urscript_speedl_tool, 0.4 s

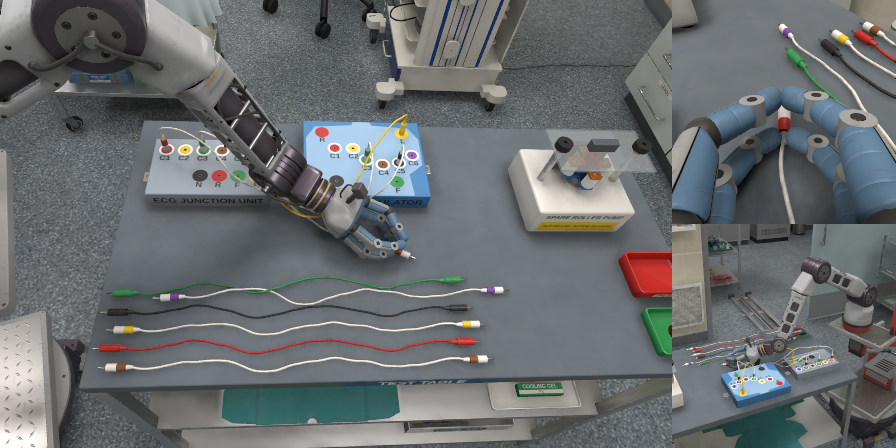R 165 740 445, 86 38 -34, -37 0 -93, 0, tips 18 -8 146, 18 5 146, -18 9 146, -18 -10 147. Base. Camera 767, 6 84 55, 100 -8 0

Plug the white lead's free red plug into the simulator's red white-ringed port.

speedl(in_tool([0.019, 0.000, -0.016, 0.00, 0.01, 0.01]), a=5)
rq_move(254)
set_thumb([0.000, 0.014, -0.006])
set_index([0.000, -0.019, -0.011])
set_middle([0.000, -0.022, -0.010])
set_ring([0.000, 0.021, -0.010])
set_base([0.000, 0.000, 0.000])
